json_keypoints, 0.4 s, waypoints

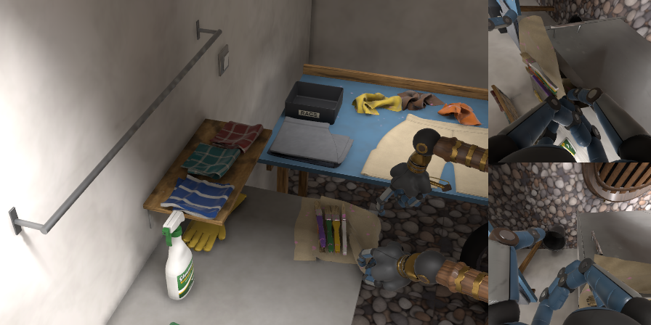R 300 -369 926, 17 -7 -98, 74 67 8, 115, tips 0 -75 179, -26 0 109, 0 60 179, 17 0 140. L 354 -65 938, 58 -50 -65, -75 1 -67, 0, tips 0 8 177, -27 0 110, -1 -10 178, 15 0 140. Base. Camera 279 1205 2206, 27 -76 -59, -95 -32 -1
{"right": {"points": [279.3, -360.1, 1044.3, 250.1, -414.1, 920.9, 349.8, -323.1, 931.8], "thumb": [0.0, -75.1, 179.1], "index": [-26.4, 0.1, 109.3], "middle": [-0.1, 59.9, 178.8], "ring": [16.5, 0.1, 140.4]}, "left": {"points": [285.1, -4.9, 1016.0, 346.7, -64.6, 931.5, 361.6, -64.7, 944.8], "thumb": [0.0, 7.8, 177.0], "index": [-26.7, -0.1, 110.2], "middle": [-0.6, -10.0, 178.4], "ring": [15.3, 0.4, 139.7]}, "base": [0.0, 0.0, 0.000]}

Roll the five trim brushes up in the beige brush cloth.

{"right": {"points": [279.9, -359.4, 1043.9, 250.9, -413.2, 920.6, 350.2, -322.5, 931.5], "thumb": [0.0, -75.0, 179.1], "index": [-26.1, 0.0, 113.4], "middle": [-0.2, 59.5, 178.7], "ring": [23.5, 0.1, 129.5]}, "left": {"points": [286.0, -5.1, 1014.9, 347.6, -64.8, 930.3, 362.6, -64.9, 943.7], "thumb": [0.0, 5.2, 175.4], "index": [-26.2, -0.2, 114.3], "middle": [-0.2, -5.0, 175.3], "ring": [21.2, 0.3, 129.4]}}
